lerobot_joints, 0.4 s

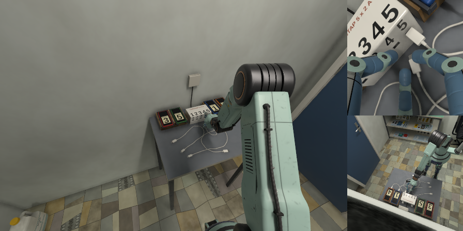R joints 23 40 114 164 30 -13, 571 -231 58, 73 -20 -66, -69 -23 -69, 22, tips 0 -20 146, 17 10 147, -16 10 147. Torso joints 279. Base. Camera 50 184 713, 68 -23 -70, -32 -95 0
{"j1.pos": 23.3, "j2.pos": 39.6, "j3.pos": 113.6, "j4.pos": 164.4, "j5.pos": 30.2, "j6.pos": -13.1, "grip.pos": 16, "thumb_x.pos": 0.0, "thumb_y.pos": -19.5, "thumb_z.pos": 146.5, "index_x.pos": 16.5, "index_y.pos": 9.5, "index_z.pos": 146.9, "middle_x.pos": -16.5, "middle_y.pos": 9.7, "middle_z.pos": 146.7, "t1.pos": 279.5, "forward.pos": 0.0, "left.pos": 0.0, "turn_left.pos": 0.0}

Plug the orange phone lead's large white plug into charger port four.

{"j1.pos": 24.8, "j2.pos": 39.8, "j3.pos": 112.0, "j4.pos": 151.2, "j5.pos": 27.8, "j6.pos": 4.1, "grip.pos": 20, "thumb_x.pos": 0.0, "thumb_y.pos": -22.9, "thumb_z.pos": 146.4, "index_x.pos": 19.2, "index_y.pos": 11.3, "index_z.pos": 146.8, "middle_x.pos": -19.6, "middle_y.pos": 11.5, "middle_z.pos": 146.7, "t1.pos": 279.4, "forward.pos": -0.1, "left.pos": 0.0, "turn_left.pos": 0.0}
